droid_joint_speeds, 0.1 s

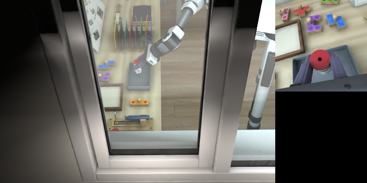R joints 58 95 -94 141 -138 71 82, 705 99 91, 73 15 -67, 21 -98 0, 33. Torso joints 552. Base. Camera 176 1437 1433, 25 -64 -73, -95 -31 -6

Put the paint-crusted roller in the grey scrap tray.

[-0.02, -0.16, -0.26, -0.03, -0.32, -0.02, 0.04, 0.99, 0.000, 0.000, 0.000, 0.00]
